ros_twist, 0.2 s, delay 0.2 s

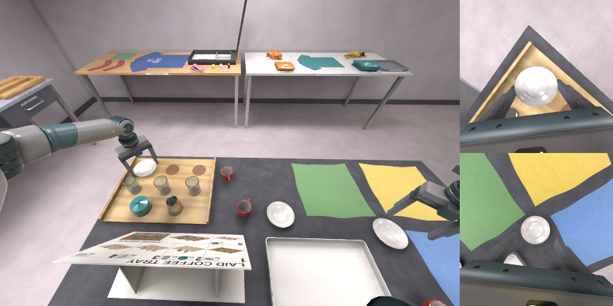R 335 -619 113, 0 0 -100, -70 -71 0, 100. L 699 385 24, 0 0 -100, 69 -73 0, 107. Base. Camera 145 -15 680, 69 -3 -72, -5 -100 -1

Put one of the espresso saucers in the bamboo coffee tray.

right_twist: {linear: {x: 0.000, y: 0.000, z: 0.000}, angular: {x: 0.00, y: 0.00, z: 0.00}}
right_gripper: {position: 0.100}
left_twist: {linear: {x: -0.002, y: 0.000, z: 0.019}, angular: {x: 0.00, y: 0.00, z: 0.00}}
left_gripper: {position: 0.128}
cmd_vel: {linear: {x: 0.000, y: 0.000}, angular: {z: 0.00}}
